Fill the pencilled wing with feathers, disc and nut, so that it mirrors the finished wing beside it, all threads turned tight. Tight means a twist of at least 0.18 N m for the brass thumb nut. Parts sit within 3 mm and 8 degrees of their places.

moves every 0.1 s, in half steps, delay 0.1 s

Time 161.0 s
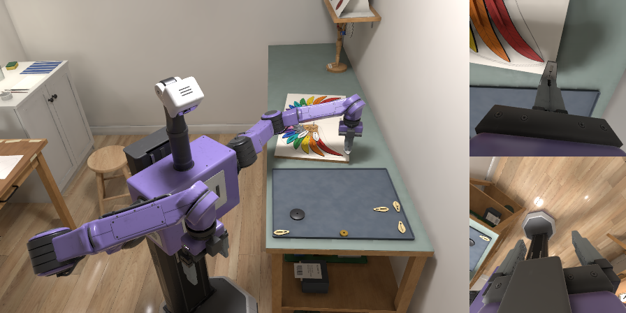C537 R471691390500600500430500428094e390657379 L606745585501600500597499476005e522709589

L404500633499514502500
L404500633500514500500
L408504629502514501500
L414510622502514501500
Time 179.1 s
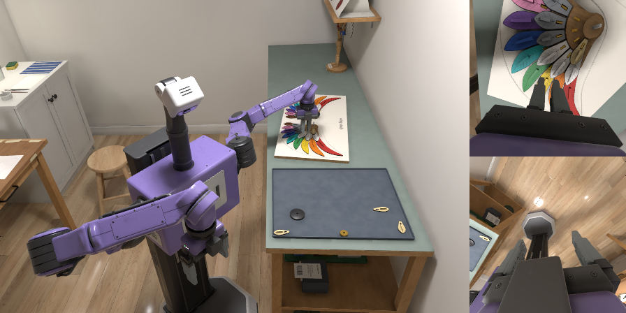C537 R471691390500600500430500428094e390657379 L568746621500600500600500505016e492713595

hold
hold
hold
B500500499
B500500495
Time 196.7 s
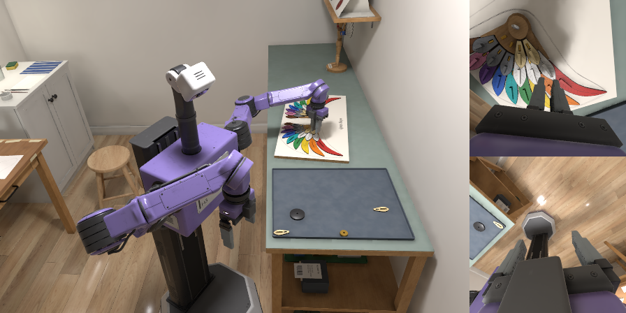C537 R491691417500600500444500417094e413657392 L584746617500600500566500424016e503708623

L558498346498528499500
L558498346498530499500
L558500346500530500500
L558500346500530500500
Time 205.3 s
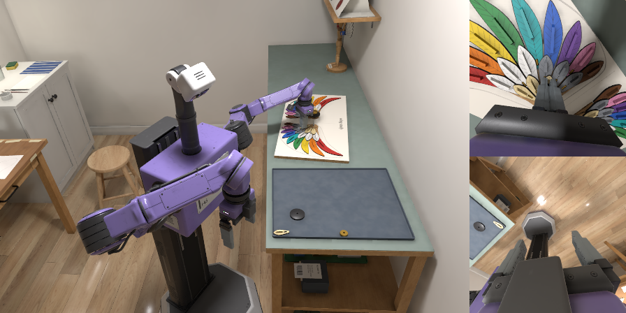C537 R491691417500600500444500417094e413657392 L570755646500600500466500594005e492719622

hold
hold
hold
L500500500
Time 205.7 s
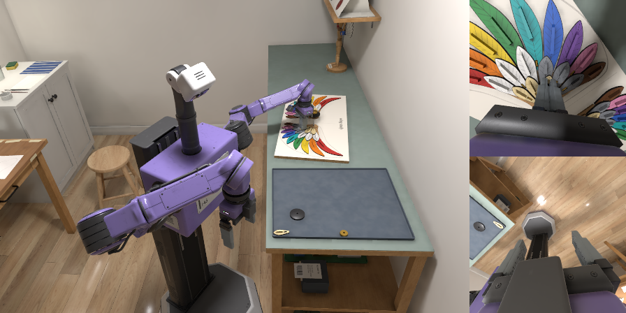C537 R491691417500600500444500417094e413657392 L570756646500600500466500594005e492719622

hold
hold
L500500500500500500511
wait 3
L500486500
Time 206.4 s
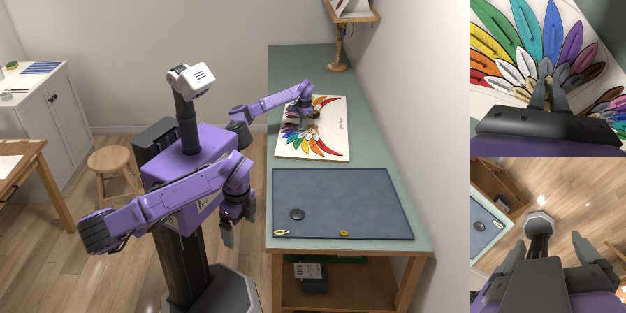C537 R491691417500600500444500417094e413657392 L570756646500600500466500594016e492719622

L500464500
L511448478500512500500
L531444442500530500500
L548454401500550500500
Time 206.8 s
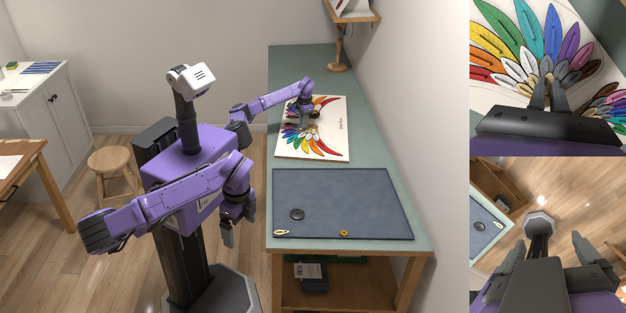C537 R491691417500600500444500417094e413657392 L572750644500600500471500596016e493716623

L560466369500564500500
L559480351500572500500
L555490342500578500500
L547496336500580500500
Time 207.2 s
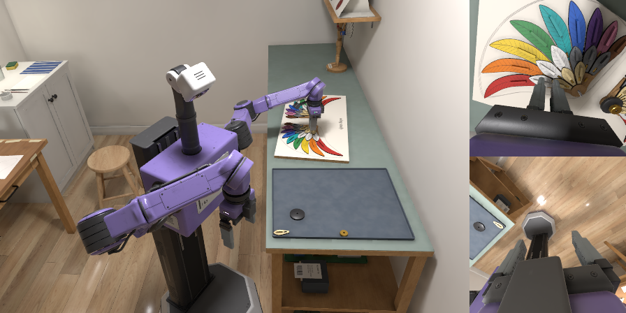C537 R491691417500600500444500417094e413657392 L581746622500600500506500600016e500713623

L537498333500580500500
L527500331499580502500
L519500329497580501500
L513500328498580499500e563480484
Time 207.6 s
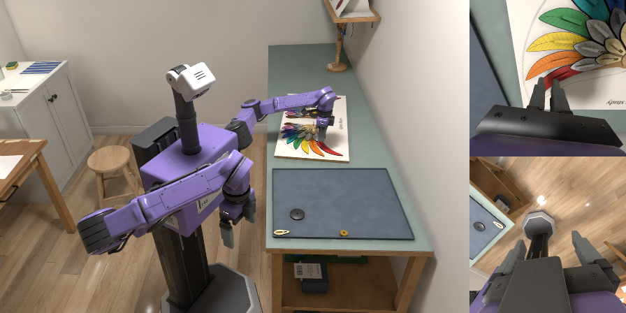C537 R491691417500600500444500417094e413657392 L586746593500600501552500585016e509712621

L502500327498580499500
L493498327498582499500
L484500328497582501500
L474498329497584501500
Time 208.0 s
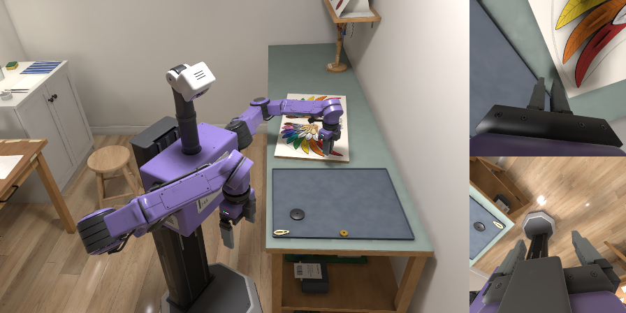C537 R491691417500600500444500417094e413657392 L586746570500600501580500560016e519708618

L466500332498584499500
L456500334498584499500
L447500336498586499500
L437500338499586502500
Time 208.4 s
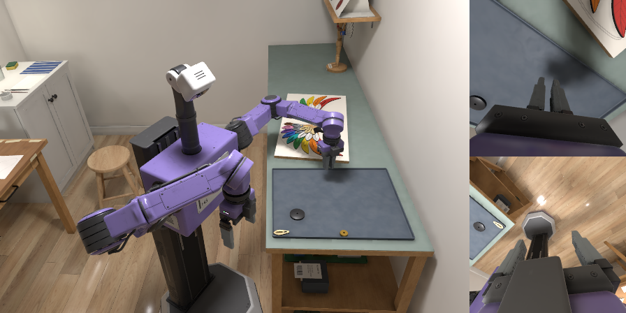C537 R491691417500600500444500417094e413657392 L580746544500600501598500518016e531703611

L428500342499588502500
L422498346497588501500
L413500351497590501500
L406500356497592501500e573452404
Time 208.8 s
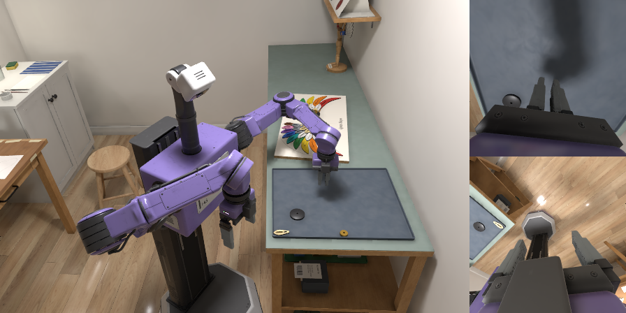C537 R491691417500600500444500417094e413657392 L568746520500600501596500472016e544694600

L396500362497594501500e569458396
L387500367497596501500e564464387
L379500374497598501500
L375500383497598501500
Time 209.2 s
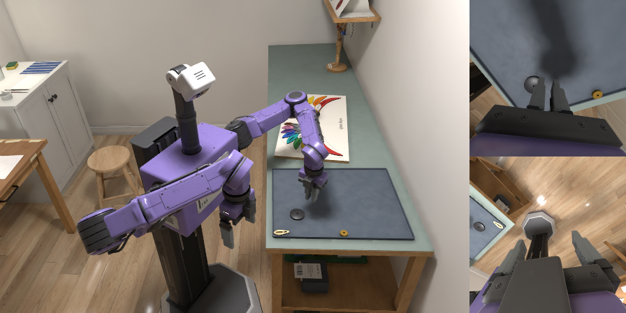C537 R491691417500600500444500417094e413657392 L552746500500600501570501429016e554687583

L373504396497596501500
L379512410497590501500
L389524426497582501500
L409534445497568501500
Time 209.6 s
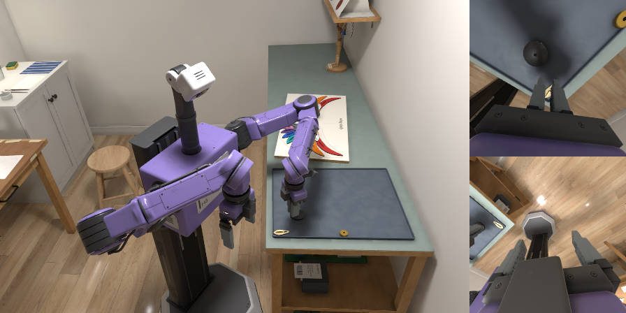C537 R491691417500600500444500417094e413657392 L533747485501600501528500404016e559683564

L431544460499552502500
L455544474499536502500
L474540485
L487530494
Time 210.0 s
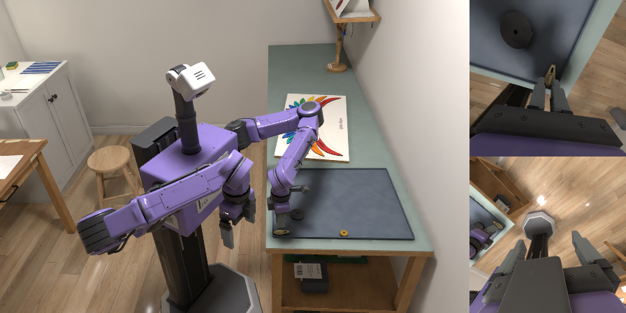C537 R491691417500600500444500417094e413657392 L524754480500600501504501400016e561685554

hold
hold
hold
hold
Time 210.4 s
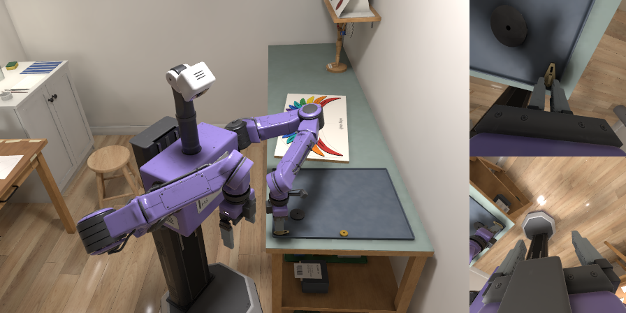C537 R491691417500600500444500417094e413657392 L523756480500600500503500400016e561686553

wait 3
L501510498
L503520499
L503526499
L503524499
L500522500
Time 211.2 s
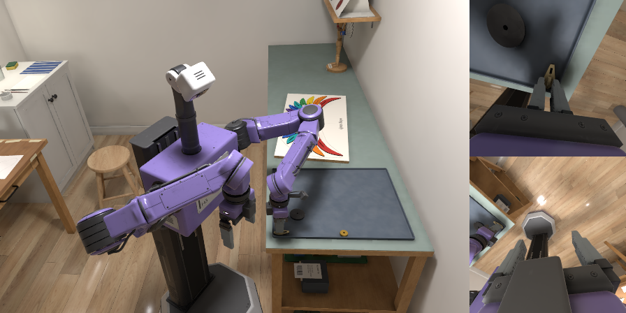C537 R491691417500600500444500417094e413657392 L524759479500600500503500400016e561687552

L500520500
hold
hold
hold
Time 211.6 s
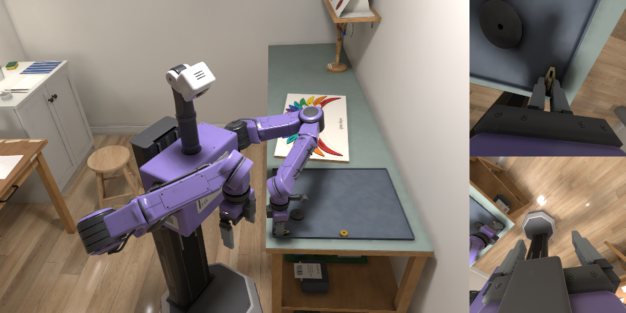C537 R491691417500600500444500417094e413657392 L524762479500600500503500400016e561688552

L500502500500500500485
hold
R500500500
hold
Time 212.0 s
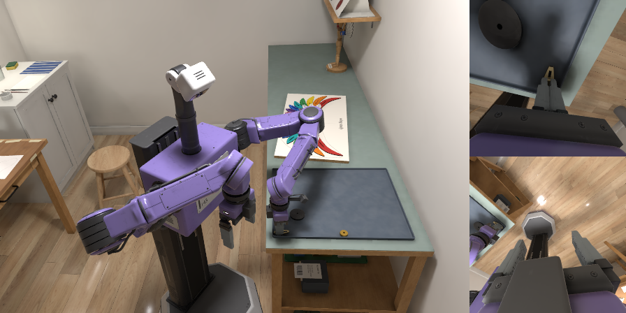C537 R491691417500600500444500417094e413657392 L524762479500600500503500400005e561688552

L500498500
L500480500
L504454502
L525424512
L551408527500502500500
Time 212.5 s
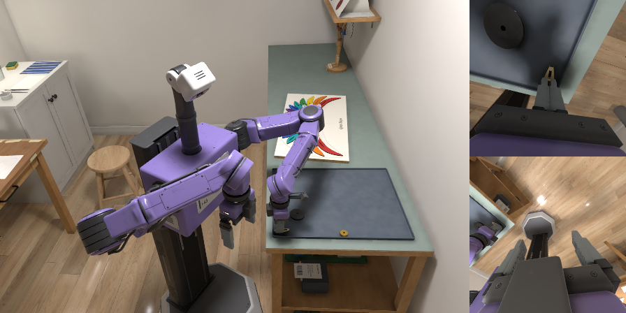C537 R491691417500600500444500417094e413657392 L525756480500600500503500400005e561686554

L586418551500504500500
L612440570500506500500
L628466589500506500500
L631484602500506500500
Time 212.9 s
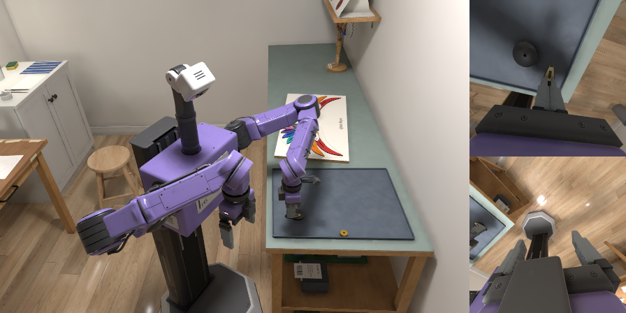C537 R491691417500600500444500417094e413657392 L540745489500600499501499400005e558682570

L627494613501506498500
L621498621503506499500
L613500629503506499500
L608502635503506499500
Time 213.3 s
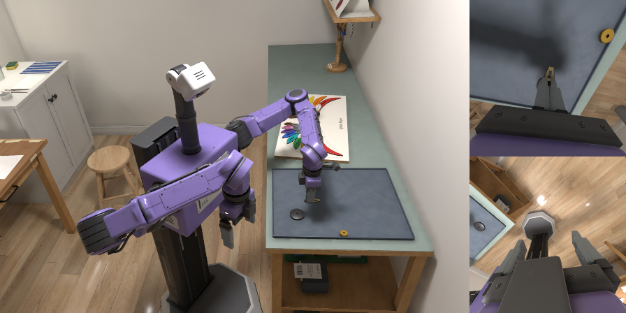C537 R491691417500600500444500417094e413657392 L559744506500600499497499400005e550687590

L601502640
L594502646501506498500
L584502652
L575504657502506501500
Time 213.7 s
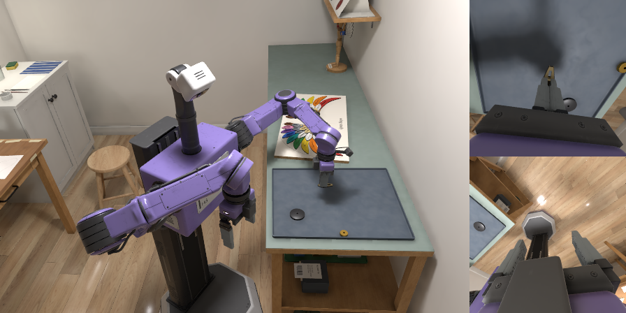C537 R491691417500600500444500417094e413657392 L574744528500600499495499400005e539696605

L567504659
L558504664503504499500e427556549
L548502666503504499500
L539502670503504499500
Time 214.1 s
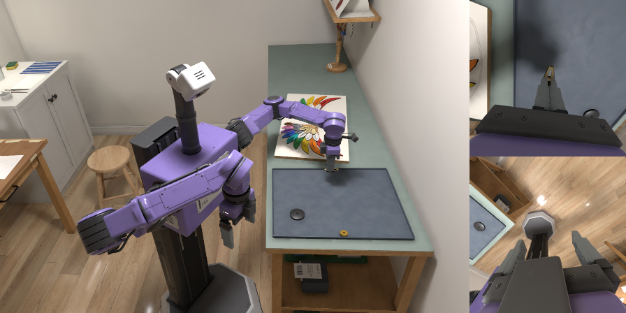C537 R491691417500600500444500417094e413657392 L585745555500600498492498400005e528706613

L531502673504506500500
L524502674
L514502676504504500500
L505500676503504499500
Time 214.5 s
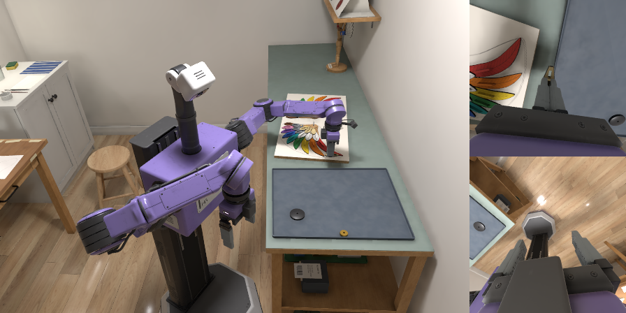C537 R491691417500600500444500417094e413657392 L589745578500600499489499401005e517711618

L496500676503504499500
L488500675502504501500
L478500674502504501500
L469500672502504501500
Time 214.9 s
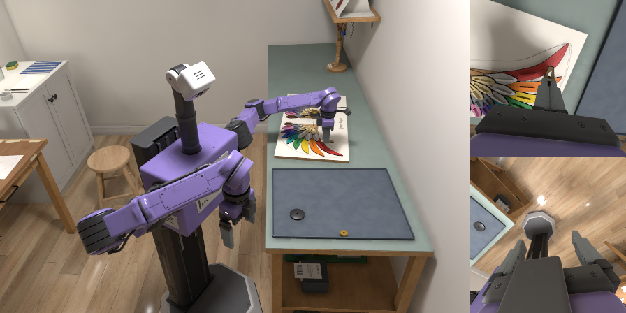C537 R491691417500600500444500417094e413657392 L587745608500600499487499401005e508711621

L459500671503504499500
L452502668503504499500
L444506660503504499500
L442510650502504501500
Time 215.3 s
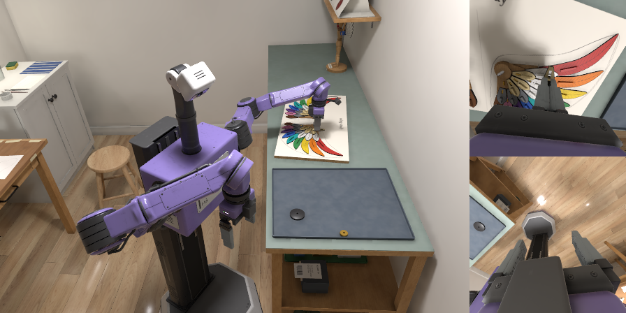C537 R491691417500600500444500417094e413657392 L580745633500600499484499401005e500710623

L443516630502504501500
L447524612504504502500
L455532587
L465538563
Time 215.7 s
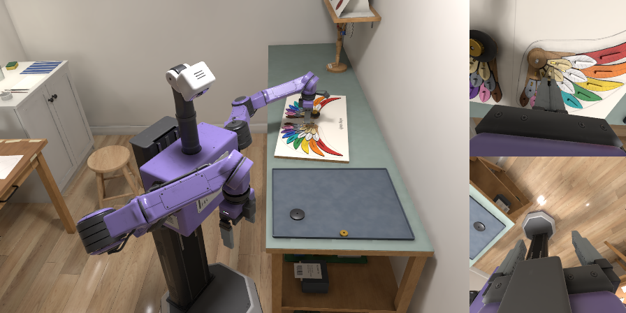C537 R491691417500600500444500417094e413657392 L573748649500600499483499402005e495709624

L477538538
L489532519
L496522507
hold
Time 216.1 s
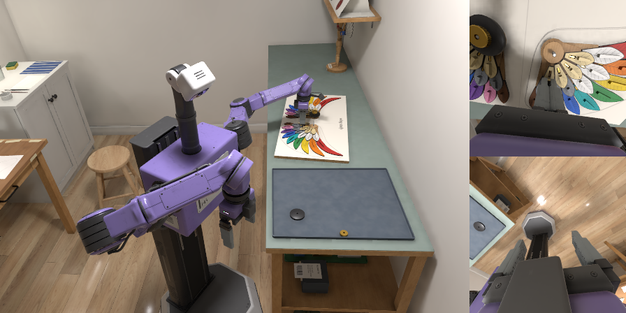C537 R491691417500600500444500417094e413657392 L570754654500600500482500402005e493711624

hold
hold
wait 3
L501504498
L501508498
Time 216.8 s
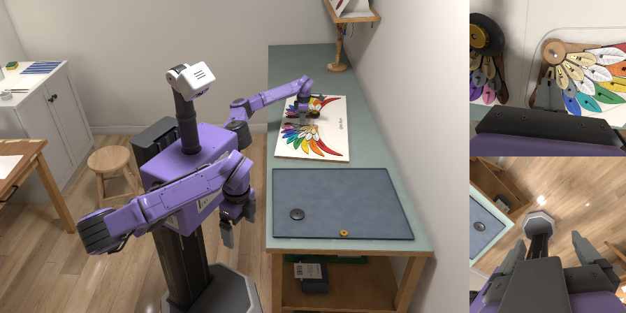C537 R491691417500600500444500417094e413657392 L570754654500600500482500402005e493711623

L501510498498502499500
L500512500
hold
hold
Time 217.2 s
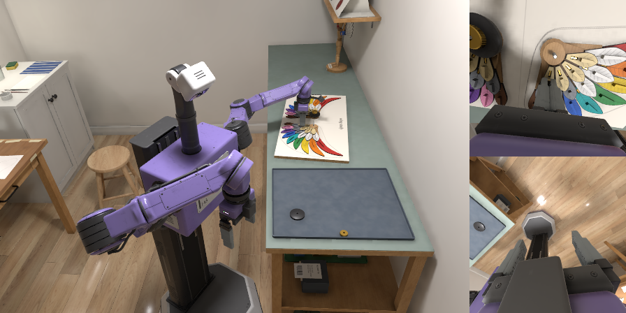C537 R491691417500600500444500417094e413657392 L571756654500600500482499402005e493712623

hold
hold
L498500499500500500511
hold
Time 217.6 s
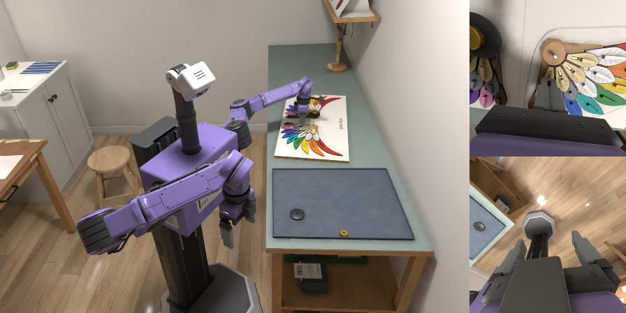C537 R491691417500600500444500417094e413657392 L570756654500600499482499402016e493712623

L500496500
L500476500
L504456493
L519444460
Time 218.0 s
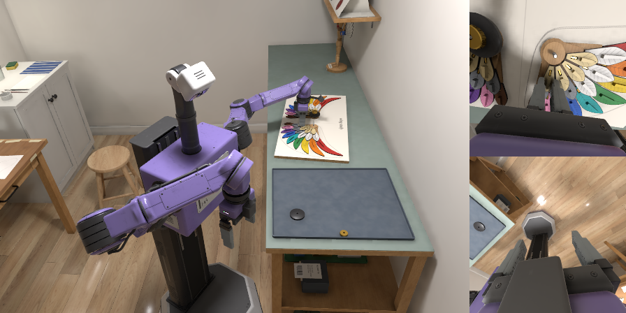C537 R491691417500600500444500417094e413657392 L571754654500600499482499402016e493711624

L538446423502498501500
L553458383
L559472360500496500500
L556486345
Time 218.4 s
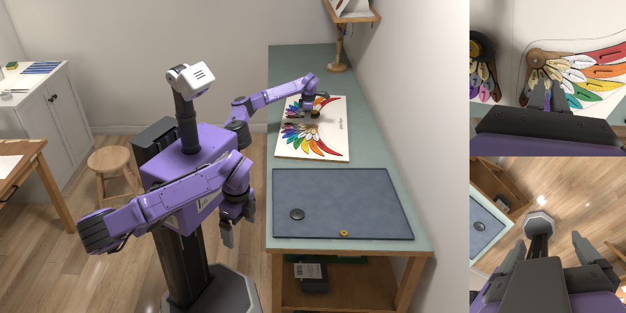C537 R491691417500600500444500417094e413656392 L578746636500600500483500401016e497709624

L549494339
L540496335500498500500
L533498332500498500500
L525498330
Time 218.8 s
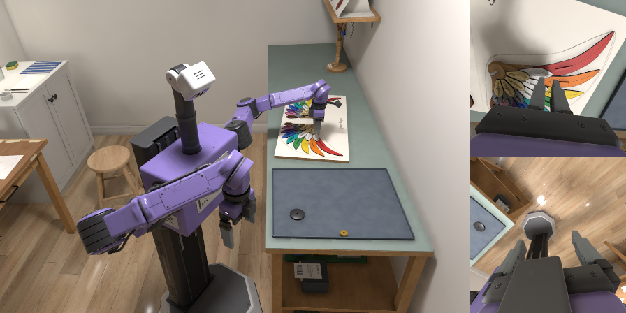C537 R491691417500600500444500417094e413656392 L584746614500600500484500401016e503711622

L517500328498496499500
L508500328
L497500327
L488500327498498499500
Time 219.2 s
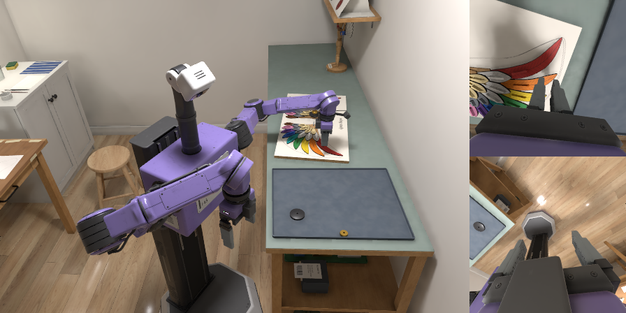C537 R491691417500600500444500417094e413656392 L586746584500600500486500401016e512712620

L479500329
L472498330500496500500
L462498332
L452500334499496502500
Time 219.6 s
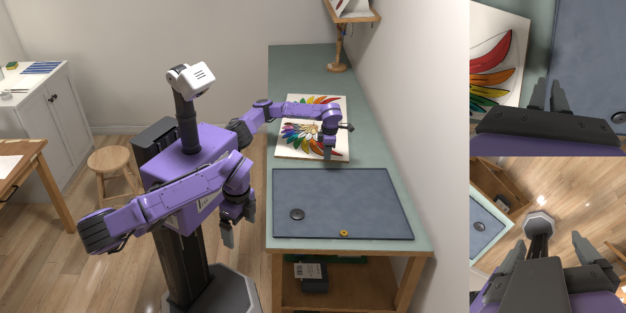C537 R491691417500600500444500417094e413656392 L582746561500600501487501401016e522710616

L443500339
L434500343497496501500
L426500346
L417500351498496499500
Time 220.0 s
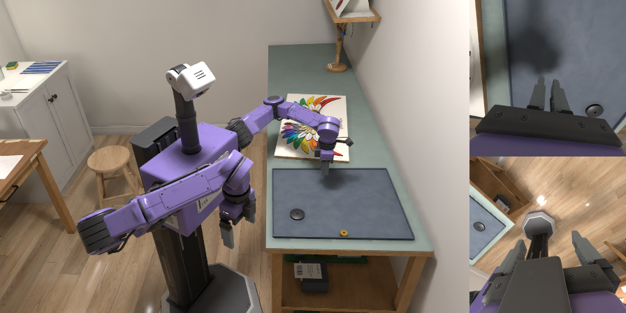C537 R491691417500600500444500417094e413656392 L572746534500600501489501401016e534702610

L408500355
L401502365497496501500
L400502376
L403506393497496501500
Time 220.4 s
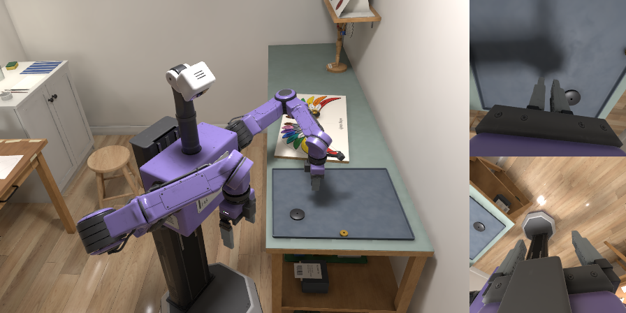C537 R491691417500600500444500417094e413656392 L559746515501600501490501400016e545690598

L411512408
L424518427e540476428
L438522445496498503500
L458524464
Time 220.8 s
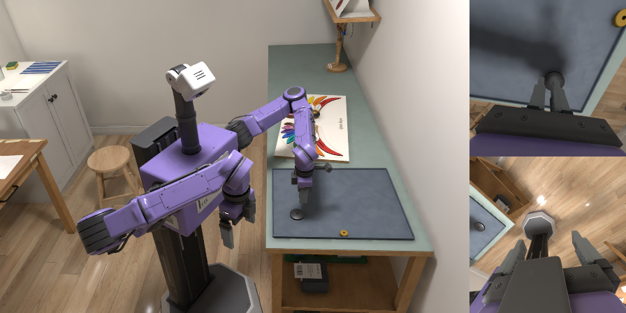C537 R491691417500600500444500417094e413657392 L545748502500600501492501400016e552684586

L477524480
hold
L497510496
hold
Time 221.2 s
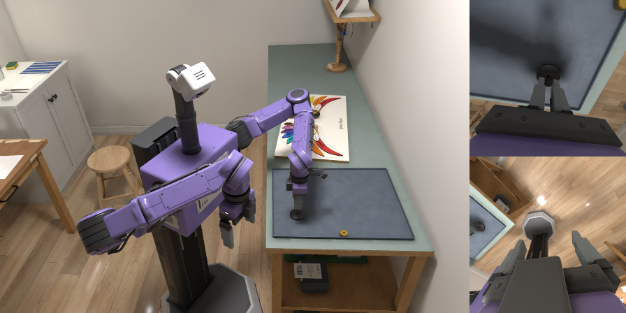C537 R491691417500600500444500417094e413657392 L543751501500600500492500400016e553684583

hold
hold
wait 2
L500506500501500498540
L500514500501500498540
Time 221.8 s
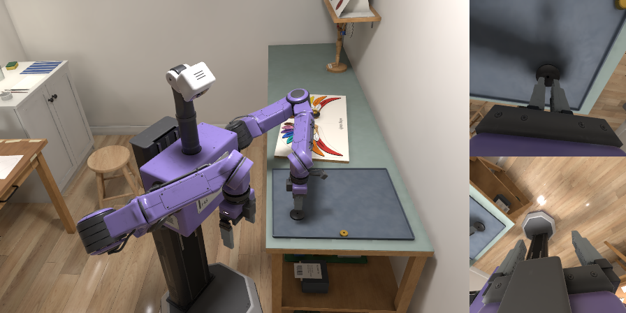C537 R491691417500600500444500417094e413657392 L543751500500600500492500400017e553684583

L500524500500500500540
L500534500500500500519
L500540500
L500544500
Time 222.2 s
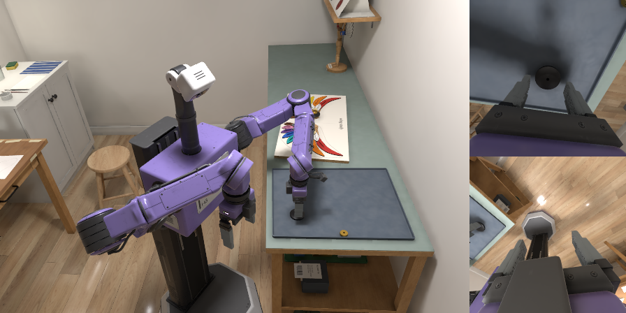C537 R491691417500600500444500417094e413657392 L543756500500600500492500400068e554686582

L500542500
L500536500
L500524500
hold
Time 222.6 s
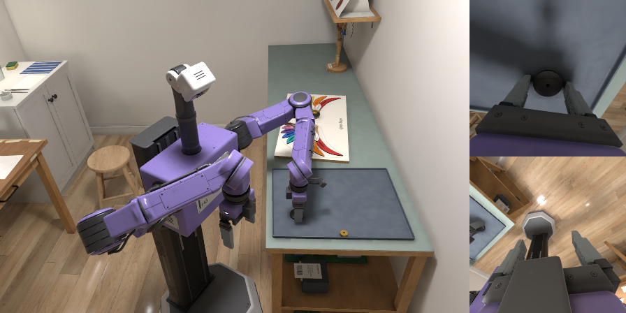C537 R491691417500600500444500417094e413657392 L543762500500600500492500400068e555687581

hold
hold
hold
L500500500500500500460
L500500500500500500460
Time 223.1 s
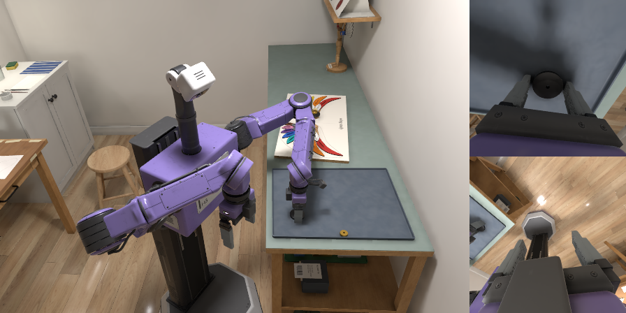C537 R491691417500600500444500417094e413657392 L543762500500600500492500400057e555688581

L500500500500500500460
L500500500500500500490
L500486500500500500490
L500466500500500500490
L509438513500498500500
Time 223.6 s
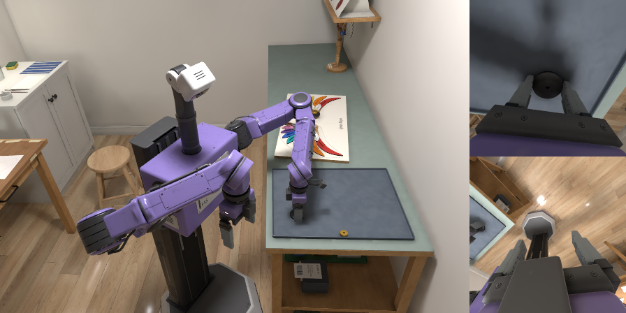C537 R491691417500600500444500417094e413657392 L543762500500600500492500400057e555687582

L525416535500492500500
L548414566500488500500
L568428598500482500500
L581454622502478501500
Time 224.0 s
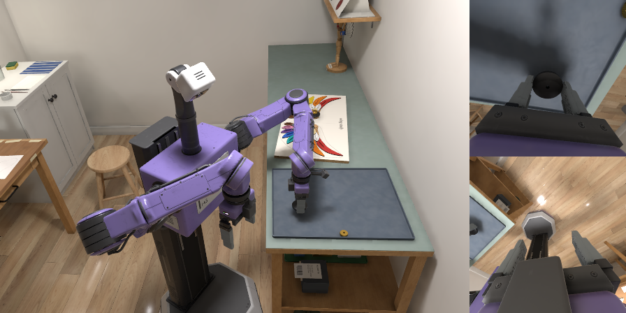C537 R490691417500600500444500417094e413657392 L548750506500600499496499400057e549687592

L586476638502476501500
L585490646502476501500
L579498652502476501500
L573502656502478501500
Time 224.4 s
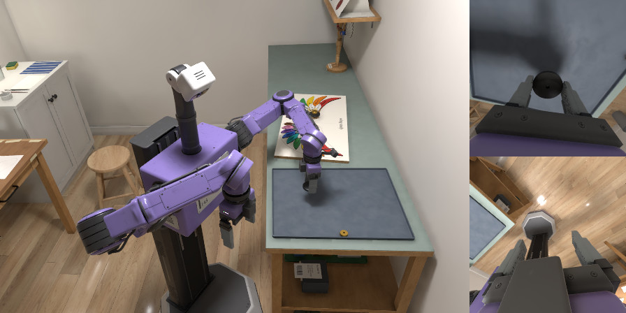C537 R491691417500600500444500417094e413657392 L561745527500600499508499400057e535701609

L569502660502478501500e407574553
L563502662503478499500
L557502666504476500500
L551502669504478500500
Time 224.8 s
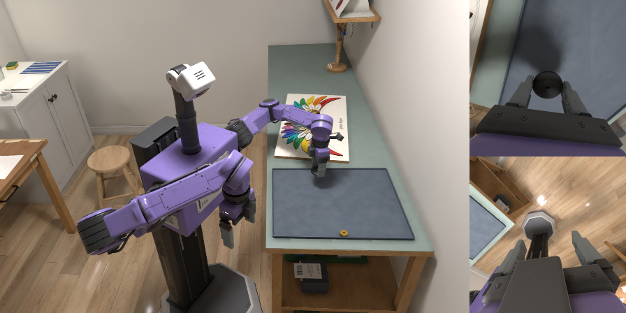C537 R491691417500600500444500417094e413657392 L572745550500600498520498402057e521712616

L545502671504478500500
L538502672503478499500
L533502674503478499500
L526500675502478501500
